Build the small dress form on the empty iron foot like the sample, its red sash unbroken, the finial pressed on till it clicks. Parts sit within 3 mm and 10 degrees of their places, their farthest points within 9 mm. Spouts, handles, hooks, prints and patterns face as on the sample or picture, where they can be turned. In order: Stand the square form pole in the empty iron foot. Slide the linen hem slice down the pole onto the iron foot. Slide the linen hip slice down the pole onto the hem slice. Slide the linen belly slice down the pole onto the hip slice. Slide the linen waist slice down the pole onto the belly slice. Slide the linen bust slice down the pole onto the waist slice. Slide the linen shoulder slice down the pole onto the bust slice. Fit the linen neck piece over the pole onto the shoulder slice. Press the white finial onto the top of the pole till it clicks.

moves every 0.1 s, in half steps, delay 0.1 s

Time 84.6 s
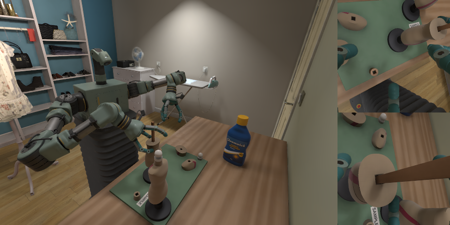C524 R481605402574566511533479408104t500425647i560535647m469518647e380596367 L498600451492578439473439426092t500556647i551470647m460477647e518562555

R458472494 L535570505491478505500t500494500i491505500
R442462492t500501500 L550592506491470508500i498501501m503502500
R430456487 L558608508487464510500i497502500m499500500
R423458482 L560614507487462510500t500495500i493504500m506504500
R420468461 L560614507486462508500t500499500i498501500m498499500
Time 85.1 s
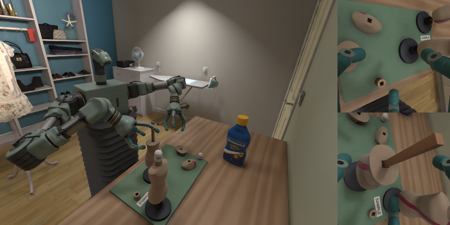C524 R470598400574566511533479408103t500426647i560535647m469518647e371592365 L509618451501574432492433427085t500551647i544474647m458476647e519575561

R417480440 L557612506486464508500e500564516
R417492423500500500500 L547592505490470506500i502499500
R421496419 L535570505490476503500
R435498431 L518538503494486501500m499499500
R452498449 L508516502
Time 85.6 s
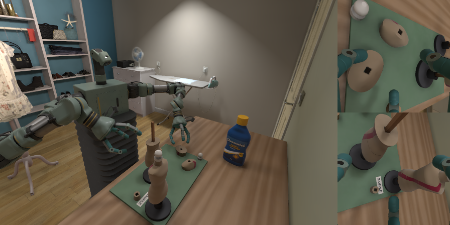C524 R453596385574566511533479408103t500426647i560535647m469518647e349591365 L519637452512568428511427432085t500551647i544475647m456475647e518586564

R472498475
R487498489
hold
hold
hold
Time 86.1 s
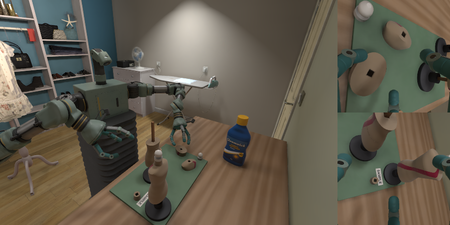C524 R450596382574566511533479408103t500426647i560535647m469518647e345591365 L520638452513568428511427433085t500551647i544475647m456475647e518587564

L497514502
L497530502
L497550502501498502500
L498556501
L498550501
